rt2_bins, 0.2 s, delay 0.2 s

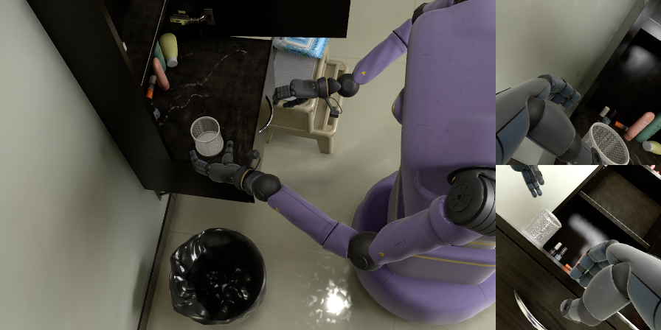R 559 -187 212, 74 15 -65, 64 13 76, 30, tips 17 17 106, 26 63 106, 7 63 106. L 705 65 349, 45 -83 -34, -88 -48 1, 83, tips 17 11 104, 26 -92 107, 7 -92 107. Camera 385 717 1755, 14 -40 -91, -98 -17 -8

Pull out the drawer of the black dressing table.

0 128 128 114 128 128 128 165 128 128 128 128 128 128 128 128 128 127 128 114 128 128 128 0 128 128 128 128 128 128 128 128 128
